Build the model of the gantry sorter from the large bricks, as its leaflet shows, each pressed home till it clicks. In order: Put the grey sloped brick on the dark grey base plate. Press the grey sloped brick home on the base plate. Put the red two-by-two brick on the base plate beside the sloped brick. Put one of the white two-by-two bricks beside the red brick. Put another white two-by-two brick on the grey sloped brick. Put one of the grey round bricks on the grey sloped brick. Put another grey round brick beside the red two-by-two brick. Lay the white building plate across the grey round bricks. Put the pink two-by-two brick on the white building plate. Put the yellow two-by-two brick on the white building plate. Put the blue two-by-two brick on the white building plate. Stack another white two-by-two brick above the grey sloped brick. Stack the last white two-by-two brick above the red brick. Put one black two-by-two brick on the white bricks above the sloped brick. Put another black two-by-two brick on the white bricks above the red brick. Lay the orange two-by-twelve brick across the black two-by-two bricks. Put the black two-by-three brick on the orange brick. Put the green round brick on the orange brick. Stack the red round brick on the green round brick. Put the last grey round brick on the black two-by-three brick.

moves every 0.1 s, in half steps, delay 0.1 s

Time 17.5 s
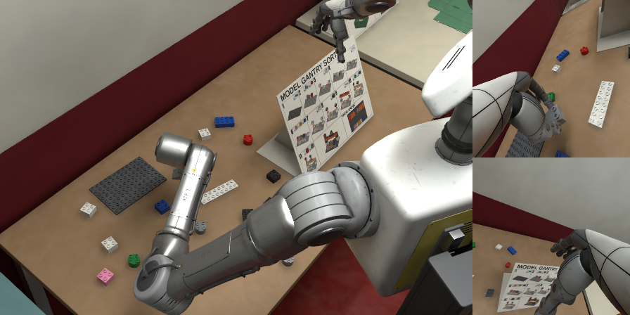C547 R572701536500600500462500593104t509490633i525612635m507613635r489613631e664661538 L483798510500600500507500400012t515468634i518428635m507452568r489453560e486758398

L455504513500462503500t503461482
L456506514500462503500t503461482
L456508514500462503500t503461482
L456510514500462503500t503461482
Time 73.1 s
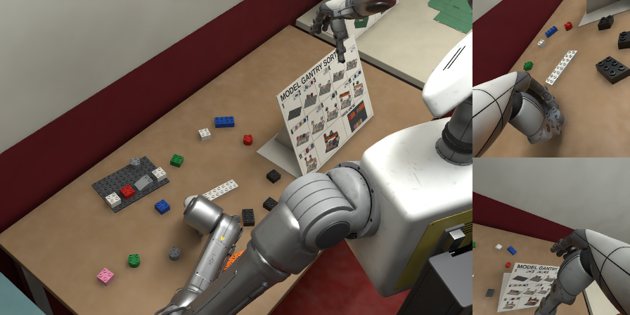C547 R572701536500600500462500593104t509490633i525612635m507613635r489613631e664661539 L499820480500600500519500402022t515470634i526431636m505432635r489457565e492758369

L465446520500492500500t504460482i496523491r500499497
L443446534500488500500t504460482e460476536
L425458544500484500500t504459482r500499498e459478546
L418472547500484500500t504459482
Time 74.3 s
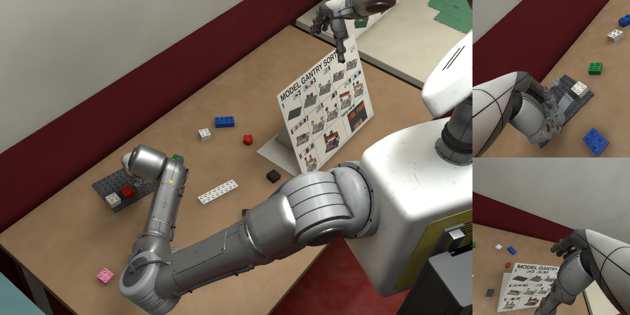C547 R572701536500600500462500593104t509490633i525612635m507613635r489613631e664661538 L452806508501600500550499413023t515470634i526431636m508431635r489453560e478750400

L418508547500482503500t504459482
L421514544500484503500t504459482
L436524538501486502500t504459482
L453528527502490503500t504459482
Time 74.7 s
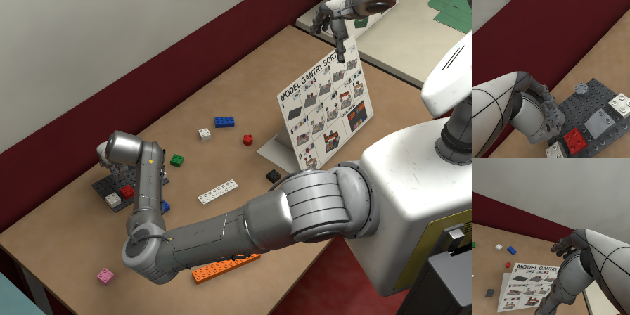C547 R572701536500600500462500593104t509490633i525612635m507613635r489613631e664661538 L433809518502600500560499420023t515470634i526431636m508431635r489453560e478748416

L476526515501494504500t504459482
L493520505t504459482
L502512499t504459482
Lt504459482
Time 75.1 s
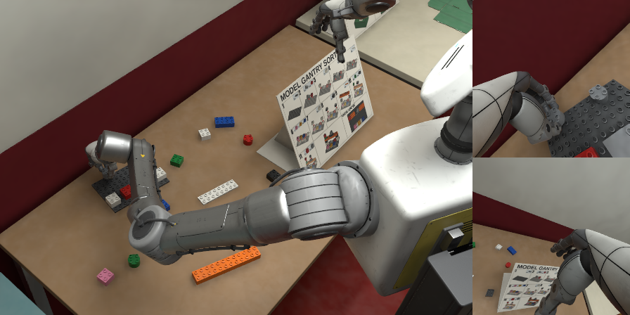C547 R572701536500600500462500593104t509490633i525612635m507613635r489613631e664661538 L428815521501600500563499423023t515470634i526431636m508431635r489453560e480748422

Lt504459482
Lt504459482
L503500498501498502500t504459482
L503508498500496500500t504459482
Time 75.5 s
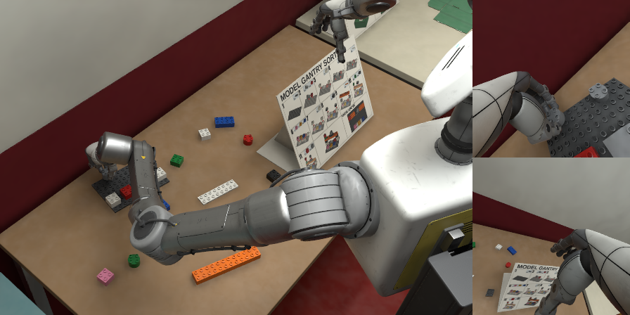C547 R572701536500600500462500593104t509490633i525612635m507613635r489613631e664661538 L428815521500600500563500423023t515470634i526431636m508431635r489453560e481749421

L504516499500494500500t504459482
L504516499t504459482
L502510499t504459482
L501502502t504459482
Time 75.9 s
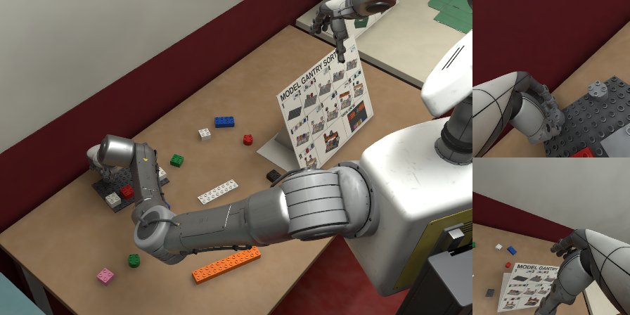C547 R572701536500600500462500593104t509490633i525612635m507613635r489613631e664661538 L428818521501600500566500425023t515470634i526431636m508431635r489453560e482750423

L501500502t504459482
L500500497t504459482
L501500494t504459482
L503500493t504459482
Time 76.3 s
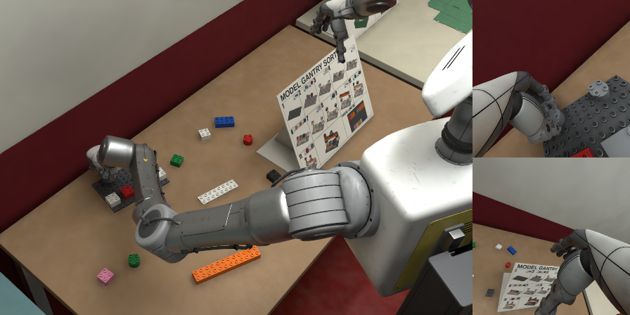C547 R572701536500600500462500593104t509490633i525612635m507613635r489613631e664661538 L428819521500600500566500425023t515470634i526431636m508431635r489453560e482750423

L507500493t504459482
L508500497t504460482
L507502503t504460482
L504502502t504459482
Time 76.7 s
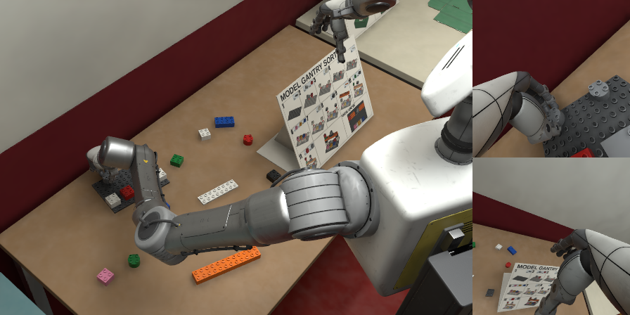C547 R572701536500600500462500593104t509490633i525612635m507613635r489613631e664661538 L428819521500600500566500425023t515470634i526431636m508431635r489453560e483750423

L502504499t504459482
L500508497t504459482
L503512498t504459481
L503516498t504459482
